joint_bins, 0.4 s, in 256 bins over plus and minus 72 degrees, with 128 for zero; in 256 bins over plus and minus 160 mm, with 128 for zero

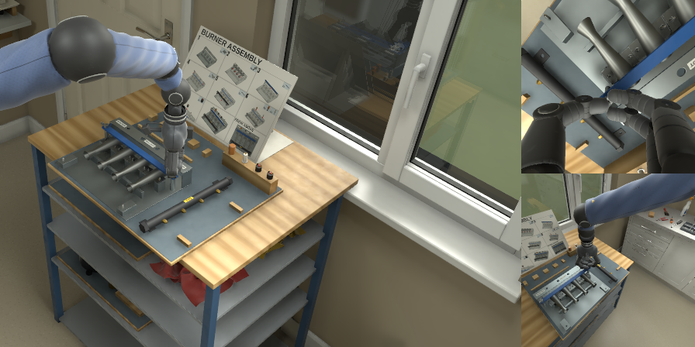R joints 20 123 -53 102 -55 24 93, 342 -908 986, 0 0 -100, 100 -6 0, 0, tips 0 -10 157, 15 9 160, -15 9 160. Torso joints 669. Base. Camera -1074 -880 2131, 77 -15 -62, -10 -99 12

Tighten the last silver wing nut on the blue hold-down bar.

139 123 127 127 116 124 200 0 128 128 128 128 128 128 128 128 128 128 128 128 128
